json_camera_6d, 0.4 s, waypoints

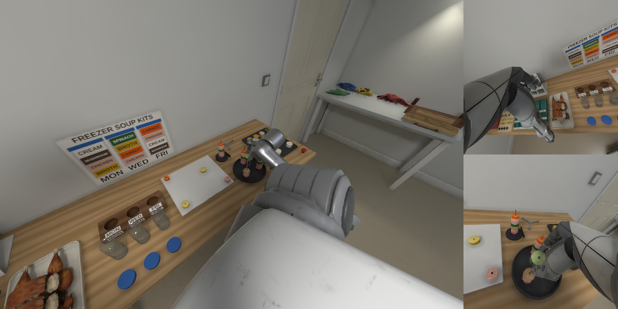R 91 7 839, -30 70 65, -1 -68 73, 20, tips 15 26 134, 17 76 135, 7 49 68, -12 46 60. L -422 73 110, 0 73 68, 86 35 -38, 104, tips 9 10 133, 25 -112 135, 6 -113 135, -11 -113 131. Base. Head -59 43. Camera 764, 0 -73 -68
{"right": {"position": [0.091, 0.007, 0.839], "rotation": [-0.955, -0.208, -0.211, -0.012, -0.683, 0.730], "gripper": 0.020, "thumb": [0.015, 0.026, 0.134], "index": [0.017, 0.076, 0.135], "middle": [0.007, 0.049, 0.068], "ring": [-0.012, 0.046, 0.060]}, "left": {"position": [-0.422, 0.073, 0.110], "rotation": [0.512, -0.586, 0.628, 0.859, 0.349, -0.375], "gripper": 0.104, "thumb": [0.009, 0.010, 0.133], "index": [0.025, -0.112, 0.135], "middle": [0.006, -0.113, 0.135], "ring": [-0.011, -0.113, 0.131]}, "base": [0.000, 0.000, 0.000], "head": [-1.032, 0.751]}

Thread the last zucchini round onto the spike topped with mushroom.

{"right": {"position": [0.090, 0.038, 0.867], "rotation": [-0.955, -0.207, -0.210, -0.012, -0.684, 0.730], "gripper": 0.004, "thumb": [0.015, 0.037, 0.132], "index": [0.018, 0.065, 0.133], "middle": [0.007, 0.049, 0.068], "ring": [-0.012, 0.046, 0.060]}, "left": {"position": [-0.422, 0.073, 0.109], "rotation": [0.512, -0.587, 0.627, 0.859, 0.350, -0.374], "gripper": 0.104, "thumb": [0.009, 0.010, 0.133], "index": [0.025, -0.112, 0.135], "middle": [0.006, -0.113, 0.135], "ring": [-0.011, -0.113, 0.131]}, "base": [0.000, 0.000, 0.000], "head": [-1.032, 0.751]}
